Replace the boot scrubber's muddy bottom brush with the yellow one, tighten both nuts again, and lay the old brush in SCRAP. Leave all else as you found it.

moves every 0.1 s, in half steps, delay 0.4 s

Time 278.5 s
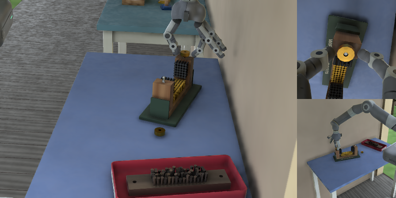C527 R539644622500600500599500489040t500467676i530624657m500531678r470623659e461526586

R498500501501396502500
R500500500500396500500
R498500501500396500500
R498500501500398500500
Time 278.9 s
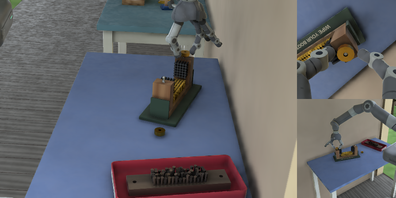C527 R539644622500600500577500564040t500467676i530625657m500531678r470623659e463527580

R499500498500398500500
R498500499500398500500
R498500499500400500500e511514470
R498500501500402500500
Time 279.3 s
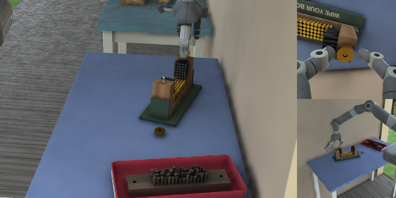C527 R538644622500600500507500600040t500467676i530625657m500531678r470623659e465528575

R499500498500402500500e510516475
R498502501500396500500e516528459
R500502500500396500500e524548440
R503500497500430500500e517540454
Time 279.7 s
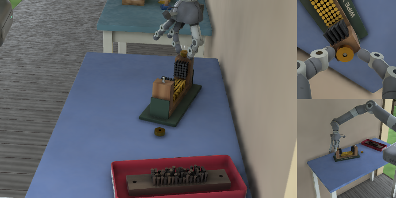C527 R538644622500600500435500576040t500467676i530625657m500531678r470623659e467530570

R501500498500474500500
hold
hold
Rt500503500m500498500r500502498
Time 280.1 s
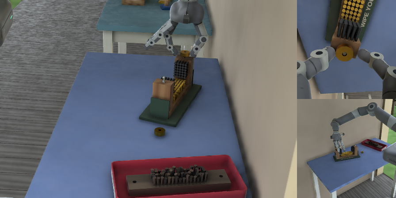C527 R538644622500600500400500510040t500467676i530625657m500531678r470623659e470537561

R500498500500500500500t500510500m500490500
R499498502t500504499i500499501m500494499r500502498
Rt500502500i500500499m500498500r500503497
Rt500502499i500500499m500498499r500503497
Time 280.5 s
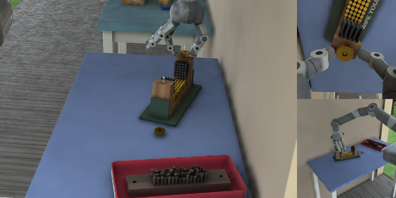C527 R538644622500600500400500505040t500467676i530625657m500531678r470622659e471539559

R498500501500502500500t500508498i500497503m500490497r500501499
R498500501500514500500t500514496i500496504m500482494r500497502
R498500501500532500500t500516495i500493506m500480493r500494505
R499500502500562500500i500492506m500482493r500493505e491476527
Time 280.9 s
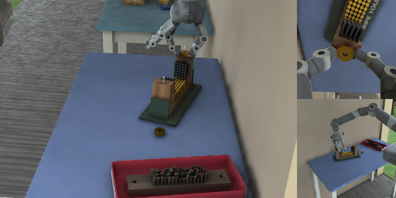C527 R538644622500600500400500505031t500471676i530624658m500525678r470621660e471539559

R499500502500590500500i500492506m500482493r500495504e480458551
R499498502500602500500i500492506r500496503
R501498502500602500500i500492505r500494504
R500498500502600499500i500492505r500497502
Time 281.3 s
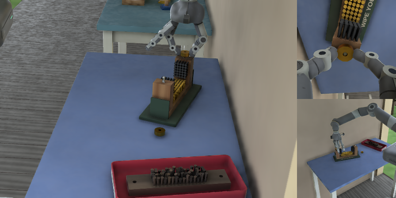C527 R538644622500600500403500523025t500472676i530619662m500520677r470614666e471539559

R498498501502600499500i500492505
R498500501500600500500t500515495i500492505r500499501
R498500501500602500500i500492504
R498498501500602500500
